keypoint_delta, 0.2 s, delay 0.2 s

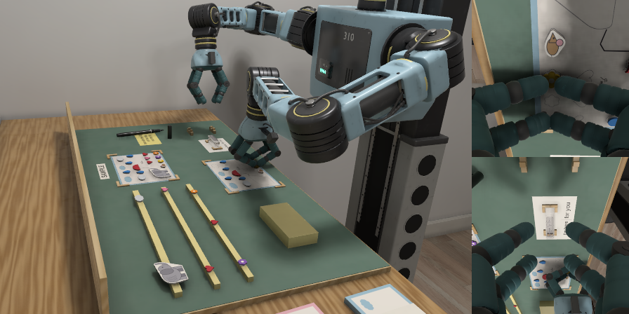R -59 319 1219, 10 97 -24, 93 0 38, 28, tips 19 -22 131, 19 22 131, -19 22 131, -19 -22 131. L 66 440 1041, -3 100 8, -92 0 -40, 4, tips 19 11 109, 19 -9 109, -19 -7 108, -19 7 108. Base. Camera 451, 2 37 93, 100 -5 0

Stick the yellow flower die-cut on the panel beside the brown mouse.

R500500500t500500500i500500500m500500500r500500500 L499498500497499498505499501t500502500i500498500m500498500r500502500 B500500500
